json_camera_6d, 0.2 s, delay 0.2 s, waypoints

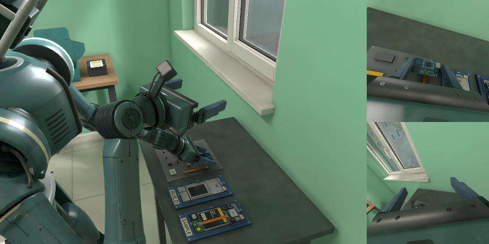R 31 -59 639, 65 -27 71, 74 43 -51, 110. L 88 128 1121, 79 34 51, 31 49 -82, 71. Base. Camera 757, -3 -85 -53
{"right": {"position": [0.031, -0.059, 0.639], "rotation": [0.167, -0.862, -0.479, 0.742, 0.430, -0.514], "gripper": 0.110}, "left": {"position": [0.088, 0.128, 1.121], "rotation": [0.522, -0.806, -0.280, 0.313, 0.486, -0.816], "gripper": 0.071}, "base": [0.000, 0.000, 0.000]}

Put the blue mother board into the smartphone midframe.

{"right": {"position": [0.030, -0.058, 0.639], "rotation": [0.167, -0.862, -0.479, 0.742, 0.430, -0.514], "gripper": 0.110}, "left": {"position": [0.100, 0.181, 1.057], "rotation": [0.516, -0.807, -0.287, 0.315, 0.490, -0.813], "gripper": 0.068}, "base": [0.001, 0.000, 0.000]}
